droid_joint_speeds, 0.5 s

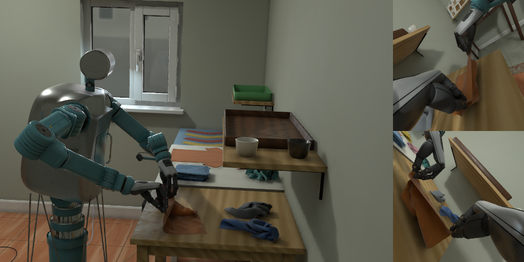R joints 79 97 -108 133 -39 -28 101, 446 -350 98, 54 -1 -84, 79 37 50, 0, tips 14 45 125, 23 47 125, 5 48 126. L joints 62 4 -71 101 30 -68 27, 452 -146 79, 10 -12 -99, -55 82 -15, 0, tips 14 -38 125, 21 -48 125, 5 -50 125. Torso joints 224. Base. Camera 613 -1930 710, -4 98 -21, 100 4 4

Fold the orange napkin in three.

[-0.01, 0.03, -0.36, -0.02, -0.71, -0.18, 0.44, 1.00, 0.000, 0.000, 0.000, 0.000, 0.000, 0.000, 0.000, 0.000, 0.000, -0.12, 0.03, -0.11, 0.12, -0.14, -0.01, 0.13, 1.00, 0.000, 0.000, 0.000, 0.000, 0.000, 0.000, 0.000, 0.000, 0.000, 0.000, 0.000, 0.000, 0.000]
